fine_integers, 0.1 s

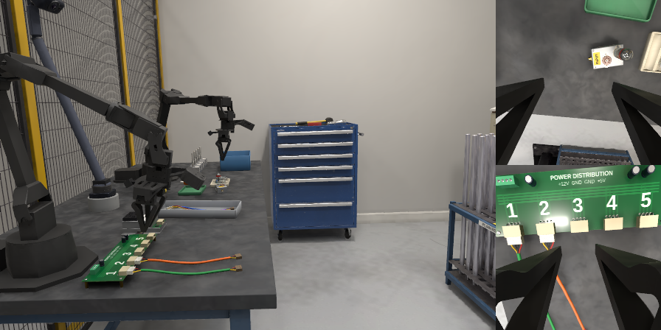R 288 -443 905, -18 1 -98, 1 100 1, 33. L 412 138 968, -5 -2 -100, -3 100 -2, 66. Camera 530 -1205 1161, -2 99 -17, 100 2 -4
28788,-44297,90532,-191,-29591,-100,3269,41162,13772,96824,525,-30860,355,6600

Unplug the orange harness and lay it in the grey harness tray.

28806,-47640,88939,-13,-29415,-65,3265,41163,13773,96812,525,-30858,353,6600
